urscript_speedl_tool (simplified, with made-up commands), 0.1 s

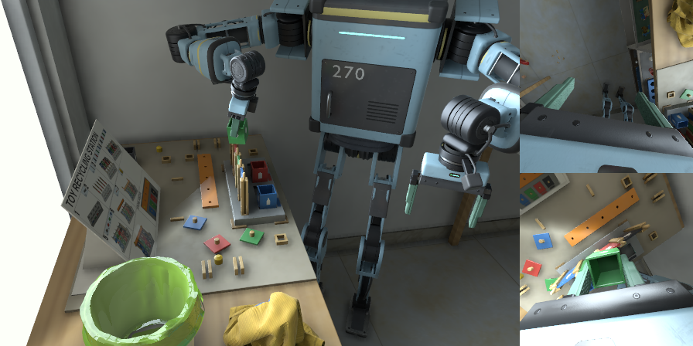R -66 524 1080, -17 95 25, 19 -22 96, 49. L 367 503 641, 0 100 0, -94 0 35, 110. Base. Camera 771, 0 54 84, 100 -1 0

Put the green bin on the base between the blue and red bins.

right: speedl(in_tool([-0.202, -0.084, 0.039, 0.22, 0.06, -0.52]), a=5)
right: rq_move(164)
left: speedl(in_tool([0.000, 0.000, 0.000, 0.00, 0.00, 0.00]), a=5)
left: rq_move(0)
set_base([0.000, 0.000, 0.00])
